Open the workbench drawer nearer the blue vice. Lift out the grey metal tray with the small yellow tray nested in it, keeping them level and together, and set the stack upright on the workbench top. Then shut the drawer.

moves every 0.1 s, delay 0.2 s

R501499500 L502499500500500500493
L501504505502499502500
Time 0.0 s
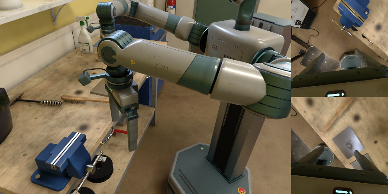C534 R457622498500600500456500590128e480567579 L483613368500600500456500590128e564558343

L499513513506497505490
L497524522510495508500
L496531529514494510490
L495535533515493512500
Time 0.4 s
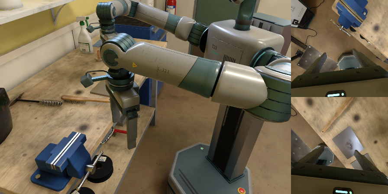C534 R457622498500600500456500590128e480567579 L483616371497600504454495589111e565559342

L495536535516492513490
R502499500 L495536536517492513500e518535481
L495535537517492513490
L495535536517492513500
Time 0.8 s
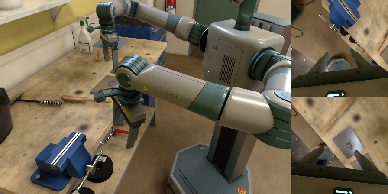C534 R457622498500600500456500590128e480567579 L480629383482596520449473582091e570570335

L495534536517492513490
L495534535518492513500
L494534536517492513491
L494535535517492513500
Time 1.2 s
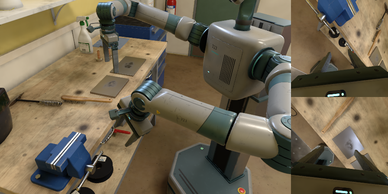C534 R457622498500600500456500590128e480567579 L478642395465586536447450568071e576582330

L494536536517492514492e510545497
L494537535517492514500
L493537536517492513493
L493538536517492513500
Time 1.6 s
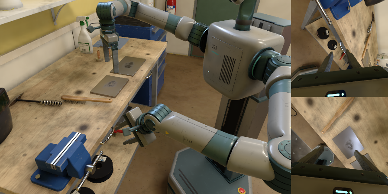C534 R457622498500600500456500590128e480567579 L475655408448571548451429551054e580598327

L492539537517492513494
L492539535516492513500e510580521
L492537534515493513500e513584529
L493533530514493512497e516581534
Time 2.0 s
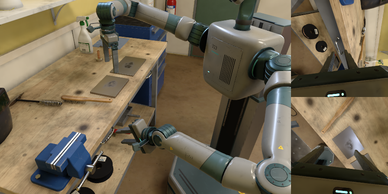C534 R457622498500600500456500590128e480567579 L472670422432549555460413528041e583626332

L494529525512494510500e518573535
L496521516508495507500
L498512509
hold
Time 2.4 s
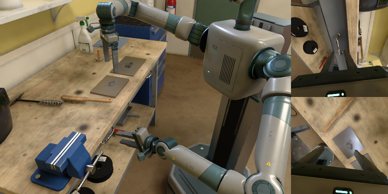C534 R457622498500600500456500590128e480567579 L469681432424532556469405512038e588651342

L501501501501499501500
hold
L501499499
hold
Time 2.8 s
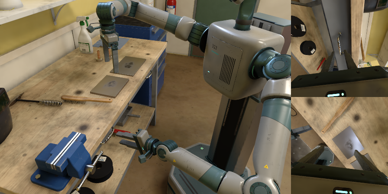C534 R457622498500600500456500590128e480567579 L469682432422530556471405510038e590654345

L496500503
L487504509
L477507515
L470510519
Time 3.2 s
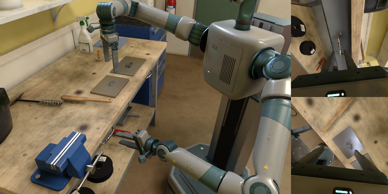C534 R457622498500600500456500590128e480567579 L467683433422529555471405510038e588655346

L469510520
L474509519
L481507514
L489504508
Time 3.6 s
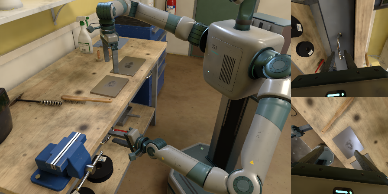C534 R457622498500600500456500590128e480567579 L457686439422529556471405510038e580657352

L495501503
hold
hold
L501499500500500500462
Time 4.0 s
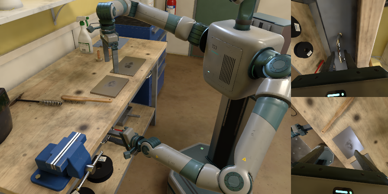C534 R457622498500600500456500590128e480567579 L453688442422529556471405510038e575658356

hold
hold
hold
L501498500500500500500
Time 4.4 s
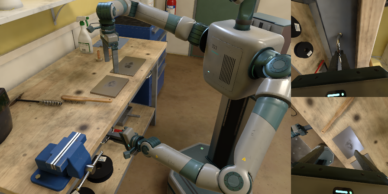C534 R457622498500600500456500590128e480567579 L453688442422530555471405510011e575658356

hold
hold
hold
hold
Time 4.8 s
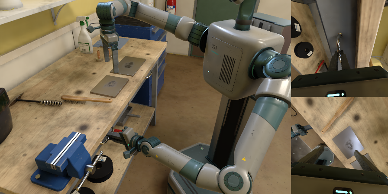C534 R457622498500600500456500590128e480567579 L453688442422530555471405510011e575658356

hold
L502496500
hold
hold
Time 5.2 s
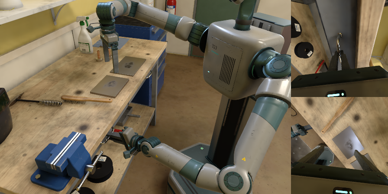C534 R457622498500600500456500590128e480567579 L453688442422530555471405511011e575657356

hold
L514496496
L527496492
L543496487
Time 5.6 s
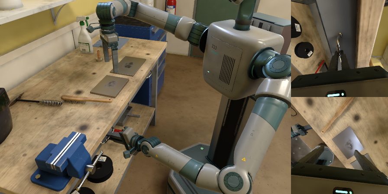C534 R457622498501600500456500590128e480567579 L454688442422530555471405511011e575658356

L555496483
R504497499 L560496481e551502475
L560496481e552498476
L559496481e553496477
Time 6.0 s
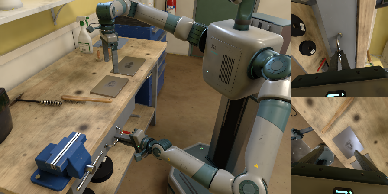C534 R457622498501600500456500590128e480567579 L467688438422531555470405511011e586660352

L559497481e555494479
L560497481e556491480
R502498499 L561497481e556487481
L561497481
